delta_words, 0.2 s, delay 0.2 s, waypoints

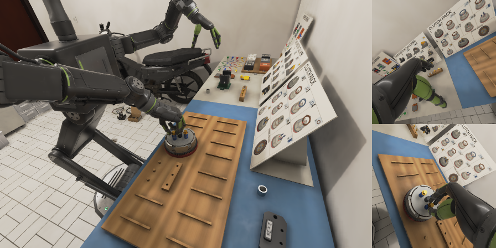R -76 398 490, 2 100 0, 97 -1 24, 12, tips 15 33 125, 24 60 126, 6 61 125, -10 40 66, -22 39 59. L 79 188 864, 0 100 0, -97 0 24, 96, tips 15 12 123, 21 -106 124, 4 -106 125, -13 -107 122, -28 -104 102. Base. Camera 505, -4 60 80, 100 7 0

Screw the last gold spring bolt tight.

R right 0 cw 1 close 12t500505499i500494500m500494500l501500499 L right 0 tipaway 0 B500500500
